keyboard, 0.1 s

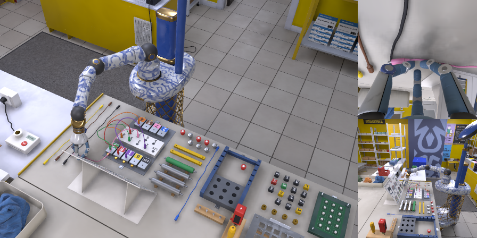R -478 1524 1146, -4 92 -39, 81 -20 -55, 14, tips 0 -14 146, 13 8 147, -13 8 147. Base. Camera 2382, 3 72 69, 100 -4 0

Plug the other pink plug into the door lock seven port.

> r5 q1 z2
